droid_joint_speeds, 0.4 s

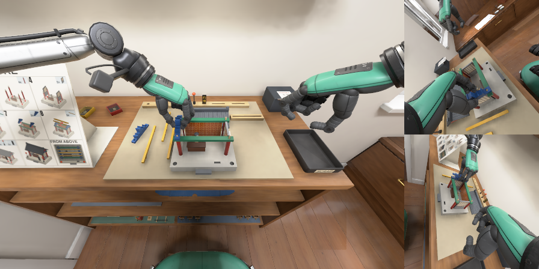R joints 116 87 -78 130 109 -70 -5, 417 -219 188, 1 1 -100, 64 77 1, 17, tips 17 25 107, 17 70 108, 6 44 74, -10 40 66, -21 39 59. L joints 122 51 -100 107 123 -59 -39, 484 70 131, 1 -1 -100, -5 100 -1, 10, tips 15 -35 124, 24 -60 126, 7 -60 125, -10 -43 56, -22 -42 51. Torso joints 154. Base. Head 0 33. Camera 195 0 392, 68 0 -73, 0 -100 0

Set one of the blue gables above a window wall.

[0.00, 0.00, 0.00, 0.00, 0.00, 0.00, 0.00, 0.82, 0.000, 0.000, 0.000, 0.000, 0.000, 0.000, 0.000, 0.000, 0.000, 0.000, 0.000, 0.000, 0.000, 0.000, 0.000, 0.00, 0.00, 0.00, 0.00, 0.00, 0.00, 0.00, 0.83, -0.002, 0.018, 0.003, 0.002, -0.017, 0.002, 0.000, -0.015, 0.002, 0.000, 0.000, 0.000, 0.000, 0.000, 0.000, 0.000, 0.000, 0.000, 0.000, 0.00, 0.00]
